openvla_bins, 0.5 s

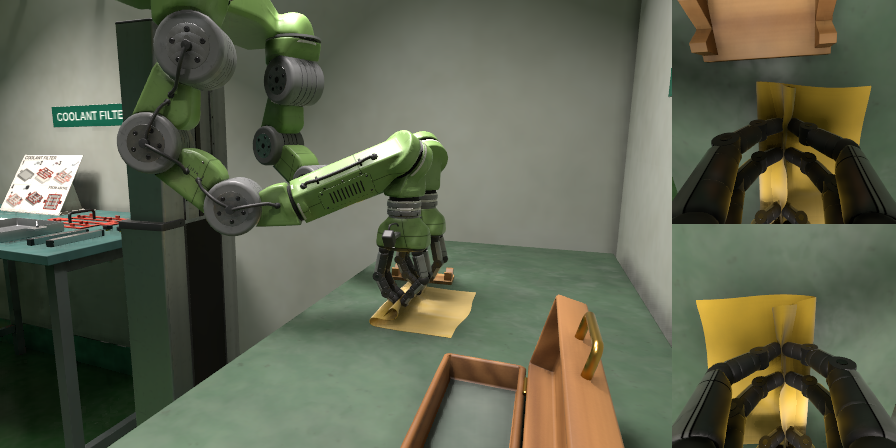R 121 132 853, 1 99 17, -91 -6 41, 0, tips 18 -9 145, 18 6 144, -18 8 144, -18 -7 144. L 175 112 968, 0 98 17, 91 7 -41, 1, tips 18 10 146, 18 -7 145, -18 -8 145, -18 8 145. Base. Camera 311, 0 -99 -17

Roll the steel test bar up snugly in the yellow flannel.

133 129 126 128 128 128 53 128 113 132 128 146 133 128 146 133 128 110 133 133 129 126 128 128 128 49 128 135 128 128 120 129 128 119 129 128 136 129 128 128 128
